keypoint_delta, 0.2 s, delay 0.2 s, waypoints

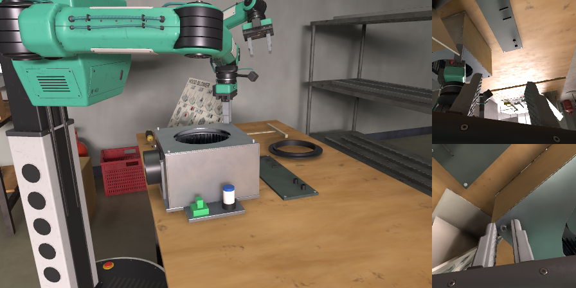R 31 263 1092, -1 100 -1, -27 -1 -96, 19. L 162 55 1271, 4 79 -61, 97 -18 -17, 56. Base. Camera 439, -1 30 95, 100 3 0

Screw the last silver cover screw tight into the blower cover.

R500500499481501502518501501 L500500500 B500500500
